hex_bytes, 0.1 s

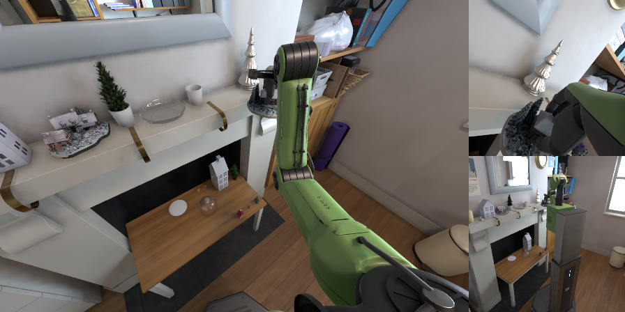R 109 251 532, -3 94 33, 7 -33 94, 32, tips 15 28 124, 21 75 125, 4 76 125, -13 76 122. Base. Head -14 45. Camera 1057, 0 70 71, 100 0 0

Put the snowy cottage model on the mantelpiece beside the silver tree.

8E98AF81184A82978DD12800800800800800800800800800800800800800800800800800
